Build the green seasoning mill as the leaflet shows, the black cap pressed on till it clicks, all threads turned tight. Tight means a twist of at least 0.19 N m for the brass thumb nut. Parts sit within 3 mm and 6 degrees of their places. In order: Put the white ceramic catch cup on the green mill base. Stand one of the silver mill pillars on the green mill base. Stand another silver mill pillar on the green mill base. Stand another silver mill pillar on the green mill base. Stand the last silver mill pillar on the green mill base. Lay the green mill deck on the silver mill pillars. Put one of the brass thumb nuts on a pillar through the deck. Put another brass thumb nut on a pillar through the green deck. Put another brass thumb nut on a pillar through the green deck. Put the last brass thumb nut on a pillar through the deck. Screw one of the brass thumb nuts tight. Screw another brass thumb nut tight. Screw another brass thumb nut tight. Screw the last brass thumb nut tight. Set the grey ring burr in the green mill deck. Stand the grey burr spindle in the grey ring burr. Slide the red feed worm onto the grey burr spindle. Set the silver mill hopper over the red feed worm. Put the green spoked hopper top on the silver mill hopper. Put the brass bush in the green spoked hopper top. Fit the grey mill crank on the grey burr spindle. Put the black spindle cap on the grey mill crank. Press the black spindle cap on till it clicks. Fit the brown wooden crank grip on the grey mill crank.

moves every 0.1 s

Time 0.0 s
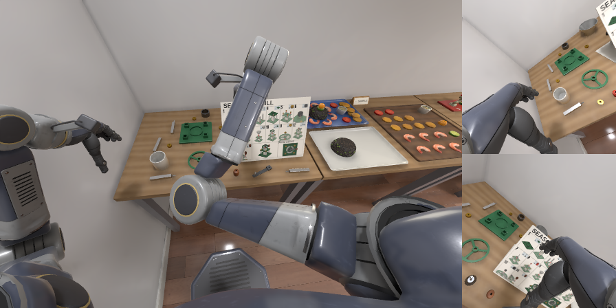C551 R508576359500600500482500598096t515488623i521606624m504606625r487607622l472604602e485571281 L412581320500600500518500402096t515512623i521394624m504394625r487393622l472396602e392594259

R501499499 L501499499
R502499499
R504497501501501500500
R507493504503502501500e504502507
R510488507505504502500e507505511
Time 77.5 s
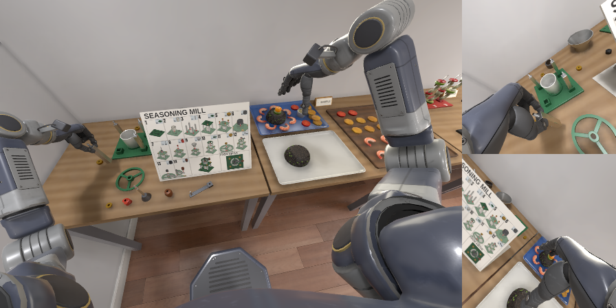C551 R549563359500600500458500591096t515488623i521606624m504606625r487607622l472604602e606565302 L367606345507600502517501401004t517468624i517442626m507455563r490457556l478458551e394597258

L469517534500499504500e494479520
L470516534500499505500e495476522
L473514531501500505500
L477512526501500504500
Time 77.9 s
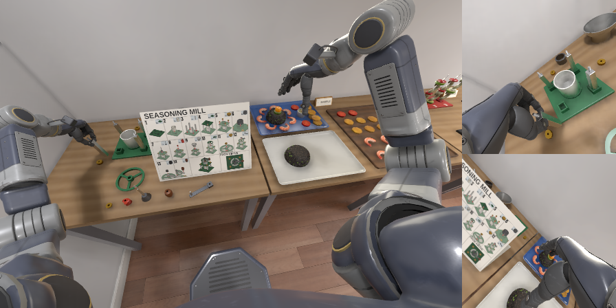C552 R549563359500600500458500591096t515488623i521606624m504606625r487607622l472604602e606565302 L355612358502600502517501401004t517468624i517442626m507455563r490457556l478458551e392587267

L484509519
L491505512501499502500
L497502506
L500499501500500501500
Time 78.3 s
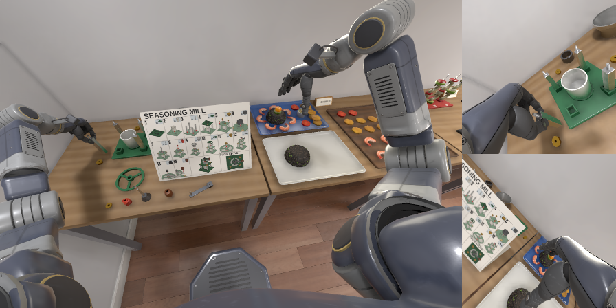C552 R549563359500600500458500591096t515488623i521606624m504606625r487607622l472604602e606565302 L349615364500600502518502402004t517468624i517442626m507455563r490457556l478458551e392581273

hold
hold
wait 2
L502499499
L503499499
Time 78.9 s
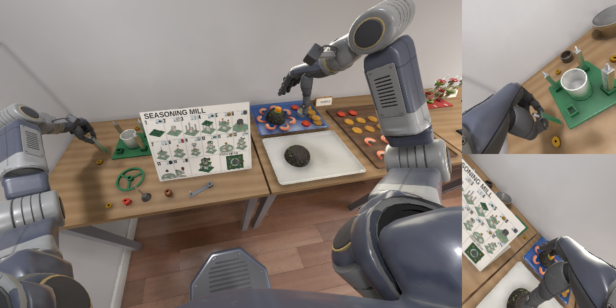C552 R549563359500600500458500591096t515488623i521606624m504606625r487607622l472604602e606565302 L349615364500600502517502402004t517468624i517442626m507455563r490457556l478458551e392581273

hold
hold
hold
L504499500
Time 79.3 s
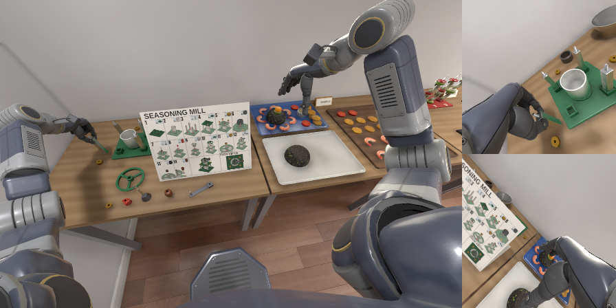C552 R549563359500600500458500591096t515488623i521606624m504606625r487607622l472604602e606565302 L350615364500600502518502402004t517468624i517442626m507455563r490457556l478458551e392582273

L509499503
L515498506500501501500
L520498508
L521499509499501501500
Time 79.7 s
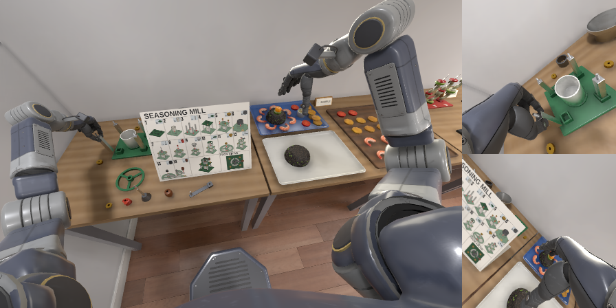C552 R549563359500600500458500591096t515488623i521606624m504606625r487607622l472604602e606565302 L356615367499600502516502401004t517468624i517442626m507455563r490457556l478458551e394583274

L519499509499501501500
L514499506
L508502502
L504505500
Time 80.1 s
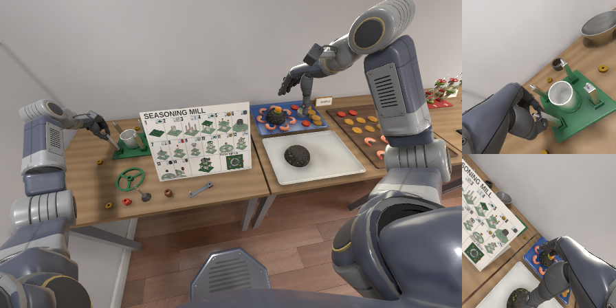C552 R549563359500600500458500591096t515488623i521606624m504606625r487607622l472604602e606565302 L361616370498600501516501401004t517468624i517442626m507455563r490457556l478458551e395584275

L502507499
L501510499
L500511499
L500508499
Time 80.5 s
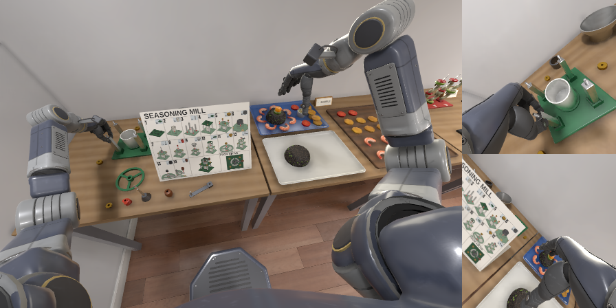C552 R549563359500600500458500591096t515488623i521606624m504606625r487607622l472604602e606565302 L361621370498600501516501401004t517468624i517442626m507455563r490457556l478458551e396586275

L501504499
hold
hold
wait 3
L499499498
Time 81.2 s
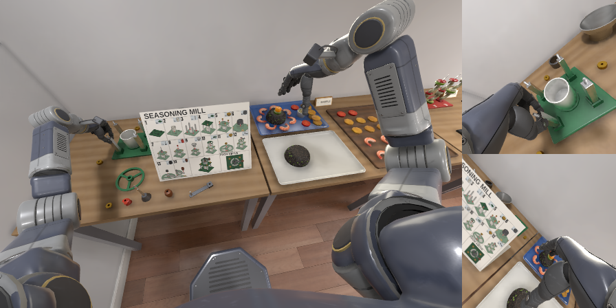C552 R549563359500600500458500591096t515488623i521606624m504606625r487607622l472604602e606565302 L361621370498600501516501401004t517468624i517442626m507455563r490457556l478458551e397587275

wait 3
Lt501493498i501507498
Lt499500500i500501500
Lt500501500i500499500
Lt500503500i500497500
L501497499t501503500i500496500
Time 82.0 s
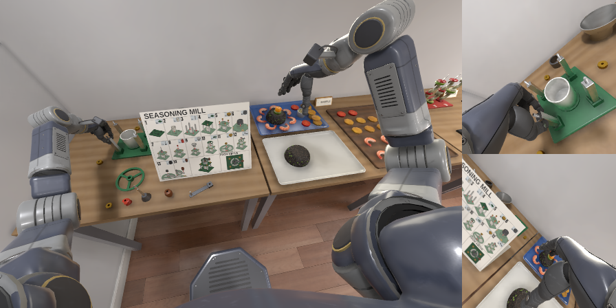C552 R549563359500600500458500591096t515488623i521606624m504606625r487607622l472604602e606565302 L361621370498600501516501401007t516470624i517440626m507455563r490457556l478458551e397587275

L501494499t500503500
L500488498t499501500i499496500m500501503r500501502l500501502
L500483498m500501506r500503503l500501503
L504478495r500502506l501502505
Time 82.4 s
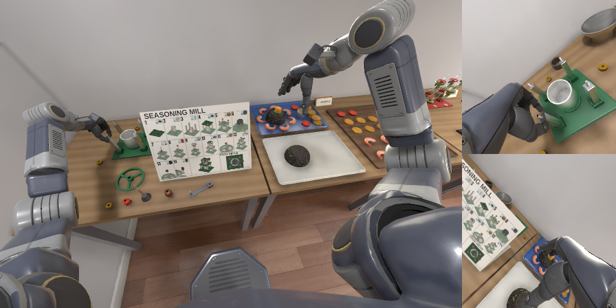C552 R549563359500600500458500591096t515488623i521606624m504606625r487607622l472604602e606565302 L361617370498600501516501401011t516472624i516435626m507456565r490459558l478459553e396585275

L510476491r500501504l501501503
L518478486t499500500m500500502r500500503e495505490
L524481481i499500499m500500502r500500502l500500502
L529484477m500500502r500500502
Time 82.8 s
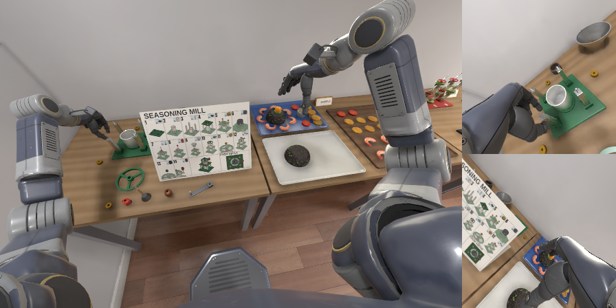C552 R549563359500600500458500591096t515488623i521606624m504606625r487607622l472604602e606565302 L368607365498600501516502401012t515472624i516435626m507456569r490460562l478460556e394588271

L532486475i499500500m500500502r500500502
L534487475m500500502r500500502l500500501
L534487475m500500502r500500502
L534487475m500500502
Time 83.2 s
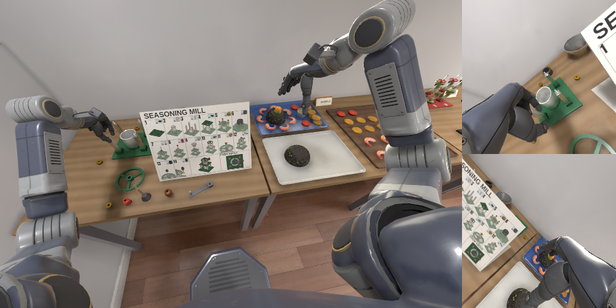C552 R549563359500600500458500591096t515488623i521606624m504606625r487607622l472604602e606565302 L383601355498600502516502401012t515472624i515434626m507456572r490460565l478460558e396595265

L534487475m499500502l500501501
L533487474
L532487475m500500502
L529488478m500500501l501500501
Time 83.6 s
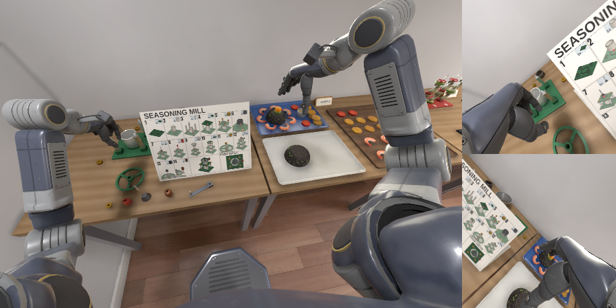C551 R549563359500600500458500591096t515488623i521606624m504606625r487607622l472604602e606565302 L397596344498600502516502401012t515472624i515434626m506457573r490460566l478461559e398599263

L525491481
L518493486
L511496491
L505498496e498498499
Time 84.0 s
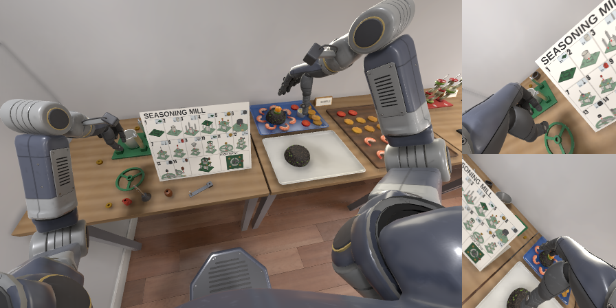C551 R549563359500600500458500591096t515488623i521606624m504606625r487607622l472604602e606565302 L405593338498600501516502401012t515472624i515434626m506457574r490460566l479461560e399601263

hold
L500499499
hold
hold
R500496499 L500496499
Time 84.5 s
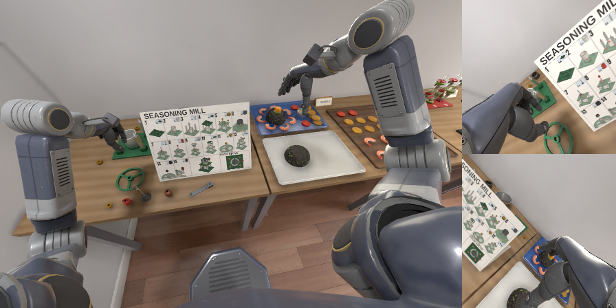C551 R549563359500600500458500591096t515488623i521606624m504606625r487607622l472604602e606565302 L406593338498600501516501401012t515472624i515434626m506457574r490460566l479461560e399600262

R500491499e499492501 L500491499e500492500
R500486498e500486500 L500486499e501486499
R500482498e500482500 L500482498e501482499
R500478498e499479501 L500478498e500479501
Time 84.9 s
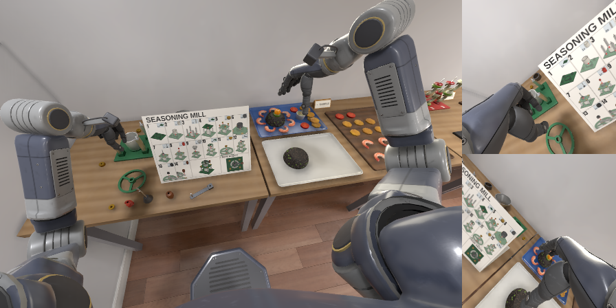C552 R549563359500600500458500591096t515488623i521606624m504606625r487607622l472604602e606565302 L406593338498600501516501401012t515472624i515434626m506457574r490460566l479461560e399600262

R500472499e499475503 L500473499e499475503
R500473499e499475502 L500474499e499475503
R500476499e499477501 L500476499e499477502
R500478499e499479501 L500478499e500479501
